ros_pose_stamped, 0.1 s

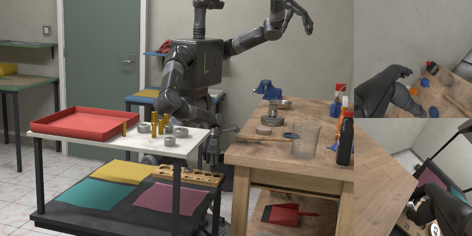R 291 -309 59, 0 0 -100, 39 -92 0, 20, tips 15 29 124, 24 64 125, 6 62 125, -10 43 56, -22 42 51. L 505 -10 680, 0 0 -100, -100 0 0, 96, tips 15 12 123, 21 -106 124, 4 -106 125, -13 -107 122, -28 -104 102. Base. Camera 1168 -1948 767, -54 81 -25, 83 56 3
right_pose: {position: {x: 0.2908, y: -0.3092, z: 0.0591}, orientation: {x: -0.980, y: -0.200, z: -0.001, w: 0.000}}
right_gripper: {position: 0.0195}
right_thumb: {thumb_x: 0.0153, thumb_y: 0.0286, thumb_z: 0.1240}
right_index: {index_x: 0.0241, index_y: 0.0643, index_z: 0.1252}
right_middle: {middle_x: 0.0064, middle_y: 0.0620, middle_z: 0.1254}
right_ring: {ring_x: -0.0101, ring_y: 0.0433, ring_z: 0.0557}
right_little: {little_x: -0.0220, little_y: 0.0416, little_z: 0.0507}
left_pose: {position: {x: 0.5046, y: -0.0102, z: 0.6798}, orientation: {x: 0.707, y: -0.707, z: -0.003, w: 0.000}}
left_gripper: {position: 0.0960}
left_thumb: {thumb_x: 0.0150, thumb_y: 0.0120, thumb_z: 0.1231}
left_index: {index_x: 0.0211, index_y: -0.1057, index_z: 0.1242}
left_middle: {middle_x: 0.0040, middle_y: -0.1062, middle_z: 0.1253}
left_ring: {ring_x: -0.0125, ring_y: -0.1069, ring_z: 0.1215}
left_little: {little_x: -0.0281, little_y: -0.1044, little_z: 0.1022}
base: {forward: 0.0000, left: 0.0000, turn_left: 0.000}

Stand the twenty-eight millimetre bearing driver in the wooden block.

right_pose: {position: {x: 0.2990, y: -0.3068, z: 0.0573}, orientation: {x: -0.982, y: -0.191, z: -0.001, w: 0.000}}
right_gripper: {position: 0.0045}
right_thumb: {thumb_x: 0.0160, thumb_y: 0.0476, thumb_z: 0.1181}
right_index: {index_x: 0.0222, index_y: 0.0538, index_z: 0.1221}
right_middle: {middle_x: 0.0058, middle_y: 0.0533, middle_z: 0.1218}
right_ring: {ring_x: -0.0104, ring_y: 0.0427, ring_z: 0.0559}
right_little: {little_x: -0.0217, little_y: 0.0416, little_z: 0.0507}
left_pose: {position: {x: 0.5044, y: -0.0104, z: 0.6798}, orientation: {x: 0.707, y: -0.707, z: -0.003, w: 0.000}}
base: {forward: 0.0001, left: -0.0001, turn_left: 0.000}
